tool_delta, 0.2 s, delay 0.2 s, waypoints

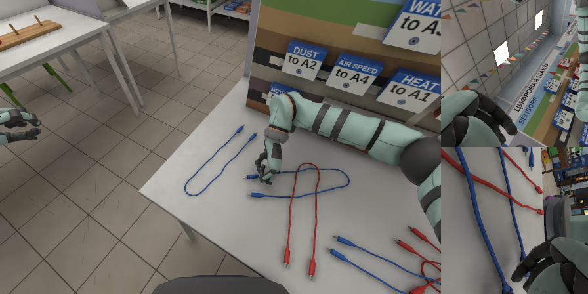R 109 494 264, -49 87 -7, 15 0 -99, 7, tips 15 25 90, 15 54 92, 5 36 62. L -309 243 224, 67 50 54, -62 79 3, 7, tips 15 -25 90, 15 -53 92, 6 -36 62. Base. Head 0 41. Camera 504, 0 81 59, 100 0 0

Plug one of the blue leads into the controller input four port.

R506500509500500500493t500505500i500495499m501500500 L500500500500500500501t500499500i500499500m500500500 B500500500 E501500
